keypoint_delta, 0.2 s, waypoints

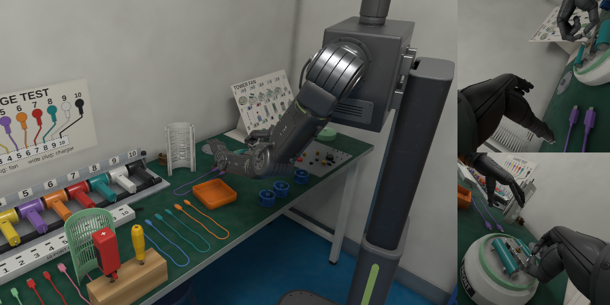R 106 724 1366, -48 88 -3, -87 -47 14, 0, tips 14 31 90, 15 48 92, 5 36 59, -8 34 53, -18 33 48. L -44 696 1252, -42 71 56, 0 62 -79, 81, tips 13 10 103, 18 -89 104, 3 -90 105, -11 -90 102, -24 -88 86. Base. Camera 1582, 1 48 88, 100 -2 0

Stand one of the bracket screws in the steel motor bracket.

R500501500t500500500i500498499m500500500r500500501l500500500 L500500500500500501500500501t500500500 B500500500
